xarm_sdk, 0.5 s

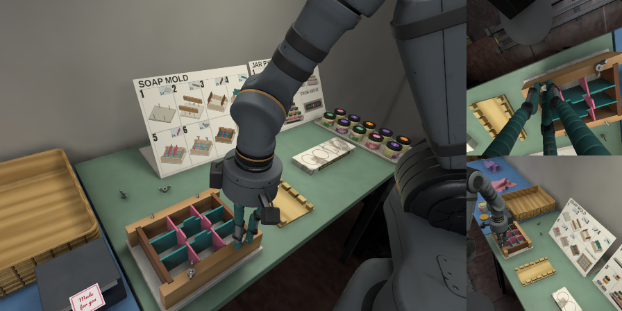R 362 -44 87, 0 0 -100, -20 98 0, 15. Base. Camera 163 255 539, 52 -64 -57, -74 -67 8
arm.set_servo_cartesian([362.3, -43.7, 86.6, 180.0, -0.1, -168.2])
arm.set_gripper_position(102)
base.move(0.0, 0.0, 0.0)

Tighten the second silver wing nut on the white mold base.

arm.set_servo_cartesian([362.0, -43.7, 85.5, 179.8, 0.0, -236.5])
arm.set_gripper_position(0)
